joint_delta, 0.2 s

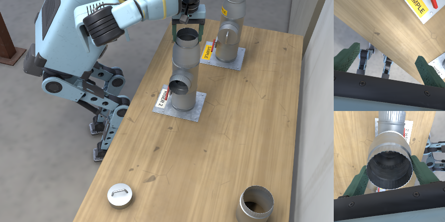R joints 43 127 11 112 131 -94 127, 365 -415 358, 0 -2 -100, -97 22 -1, 79. L joints 138 6 -84 90 104 -97 86, 457 -43 236, 0 0 -100, 0 -100 0, 110. Torso joints 304. Base. Camera 48 -1400 1160, 16 63 -76, 97 -23 1

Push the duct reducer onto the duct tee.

R501495495508494507504485 B500500500
